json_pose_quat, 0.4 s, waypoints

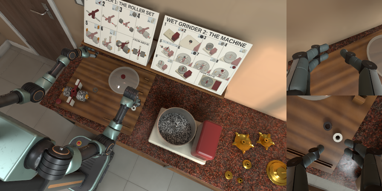R 539 -291 111, 5 7 -100, 51 -86 -4, 45, tips 0 -32 145, 12 31 146, -12 31 146. L 783 136 165, 74 -22 -64, -38 -92 -13, 26, tips 0 22 145, 12 -20 146, -12 -21 146. Base. Camera 192 -544 1300, 34 16 -92, 43 -90 0
{"right": {"position": [0.539, -0.291, 0.111], "rotation": [0.028, -0.963, -0.265, -0.032], "gripper": 0.045, "thumb": [0.000, -0.032, 0.145], "index": [0.012, 0.031, 0.146], "middle": [-0.012, 0.031, 0.146]}, "left": {"position": [0.783, 0.136, 0.165], "rotation": [0.025, 0.881, -0.202, 0.426], "gripper": 0.026, "thumb": [0.000, 0.022, 0.145], "index": [0.012, -0.020, 0.146], "middle": [-0.012, -0.021, 0.146]}, "base": [0.000, 0.000, 0.000]}

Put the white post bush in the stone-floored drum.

{"right": {"position": [0.538, -0.292, 0.111], "rotation": [0.029, -0.963, -0.265, -0.034], "gripper": 0.046}, "left": {"position": [0.782, 0.135, 0.166], "rotation": [0.023, 0.881, -0.202, 0.427], "gripper": 0.025, "index": [0.012, -0.021, 0.147], "middle": [-0.012, -0.020, 0.146]}, "base": [0.005, 0.003, 0.039]}
